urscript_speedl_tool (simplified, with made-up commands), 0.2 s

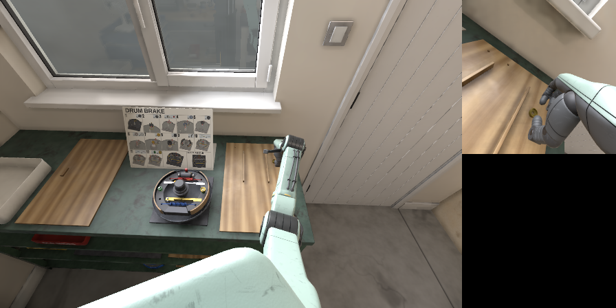R 230 775 660, 0 100 0, 9 0 100, 17, tips 22 31 129, 23 82 130, 8 53 89, -14 48 79. Base. Head 70 48. Camera 804, 0 74 67, 100 0 0

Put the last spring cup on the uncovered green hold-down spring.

speedl(in_tool([0.010, 0.001, 0.064, 0.00, 0.00, 0.00]), a=5)
rq_move(218)
set_thumb([0.000, 0.000, 0.000])
set_index([0.000, 0.000, 0.000])
set_middle([0.000, 0.000, 0.000])
set_ring([0.000, 0.000, 0.000])
set_base([0.000, 0.000, 0.00])
set_head([0.00, 0.00])
